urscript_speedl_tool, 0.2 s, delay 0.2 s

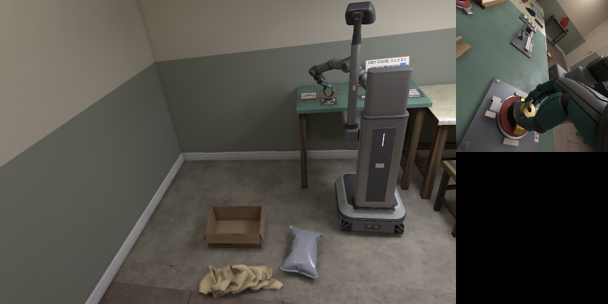R 632 897 2104, 0 100 1, 82 1 -57, 25, tips 11 20 104, 20 57 105, 6 58 105. Base. Camera 948, -8 52 85, 99 16 0

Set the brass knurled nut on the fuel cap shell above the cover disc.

speedl(in_tool([0.000, 0.000, 0.000, 0.00, 0.00, 0.00]), a=5)
rq_move(147)
set_thumb([0.000, 0.000, 0.000])
set_index([0.000, 0.011, 0.000])
set_middle([0.000, 0.008, 0.000])
set_base([0.000, 0.000, 0.00])
